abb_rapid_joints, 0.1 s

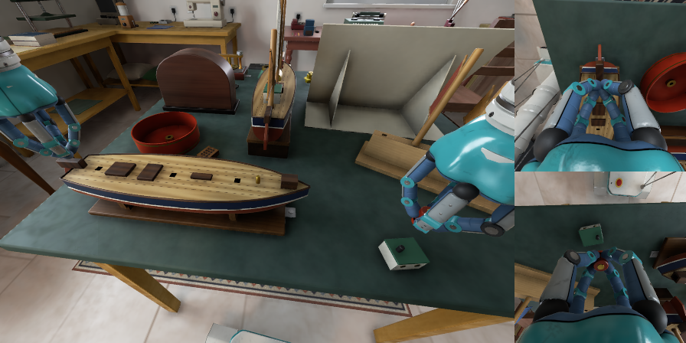R joints 66 49 -80 125 70 -81 41, 328 -162 115, 1 0 -100, 65 76 1, 9, tips 0 -11 122, 11 0 123, 0 12 123, -11 0 123. L joints 51 87 -73 122 -101 66 101, 343 393 119, 1 -1 -100, 62 79 0, 4, tips 0 9 123, 6 0 123, 0 -8 124, -5 0 123. Torso joints 481. Base. Head 12 44. Camera 157 17 318, 70 15 -70, 21 -98 0
T_ROB_R: MoveAbsJ [65.5,49.0,-80.2,124.8,69.7,-81.4,40.8], vmax, fine, tool0;
T_ROB_R: g_MoveTo 8.9;
T_ROB_R: Set_thumb [0.0,-10.5,122.4];
T_ROB_R: Set_index [11.2,0.0,122.5];
T_ROB_R: Set_middle [0.0,11.8,122.7];
T_ROB_R: Set_ring [-11.2,0.0,122.6];
T_ROB_L: MoveAbsJ [51.1,87.1,-73.1,122.1,-100.8,65.6,101.1], vmax, fine, tool0;
T_ROB_L: g_MoveTo 3.9;
T_ROB_L: Set_thumb [0.0,8.9,123.2];
T_ROB_L: Set_index [6.5,0.0,123.1];
T_ROB_L: Set_middle [0.0,-8.4,124.2];
T_ROB_L: Set_ring [-4.8,0.0,122.8];
Set_torso [481.2];
Set_base [0.0,0.0,0.0];
Set_head [12.0,44.0];

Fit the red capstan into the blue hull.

T_ROB_R: MoveAbsJ [67.6,45.4,-79.1,123.0,71.7,-83.1,42.4], vmax, fine, tool0;
T_ROB_R: g_MoveTo 0.0;
T_ROB_R: Set_thumb [0.0,4.4,113.4];
T_ROB_R: Set_index [-9.8,-2.0,109.5];
T_ROB_R: Set_middle [0.0,-10.2,108.7];
T_ROB_R: Set_ring [10.8,-1.0,108.6];
T_ROB_L: MoveAbsJ [52.8,88.2,-71.8,123.5,-99.2,67.8,101.0], vmax, fine, tool0;
T_ROB_L: g_MoveTo 0.0;
T_ROB_L: Set_thumb [0.0,8.9,122.2];
T_ROB_L: Set_index [5.5,0.0,122.1];
T_ROB_L: Set_middle [0.0,-5.4,122.2];
T_ROB_L: Set_ring [-4.8,0.0,121.8];
Set_base [-0.1,0.0,0.0];
